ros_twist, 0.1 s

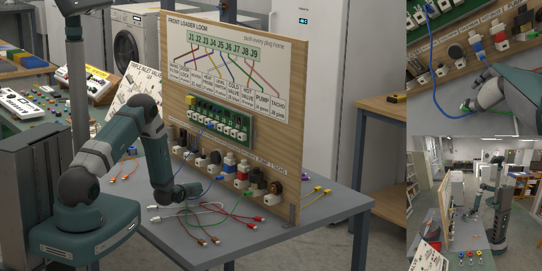R 42 650 34, -56 71 -42, 79 62 0, 18, tips 15 24 124, 15 70 125, 6 43 74. Base. Camera 1094 -1211 995, -44 83 -33, 88 47 -1

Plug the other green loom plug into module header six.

twist: {linear: {x: -0.060, y: -0.041, z: -0.038}, angular: {x: 0.00, y: 0.00, z: 0.09}}
gripper: {position: 0.019}
thumb: {thumb_x: 0.000, thumb_y: 0.000, thumb_z: 0.000}
index: {index_x: 0.000, index_y: 0.000, index_z: 0.000}
middle: {middle_x: 0.000, middle_y: 0.000, middle_z: 0.000}
cmd_vel: {linear: {x: 0.000, y: 0.000}, angular: {z: 0.00}}
